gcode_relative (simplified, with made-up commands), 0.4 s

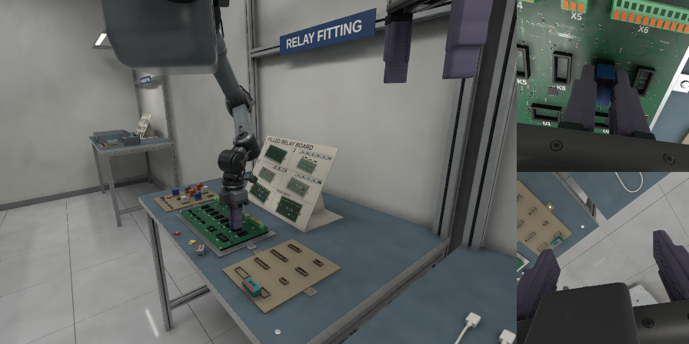R 329 -360 462, 0 0 -100, 0 -100 0, 94. L 108 145 38, -1 -1 -100, 47 -88 0, 18. Base. Camera 94 -671 443, 11 95 -28, 99 -13 -4

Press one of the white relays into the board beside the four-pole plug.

T2 G91 G1 X0.2 Y-0.1 Z4.1 A0.0 B0.0 C0.0 S23.8
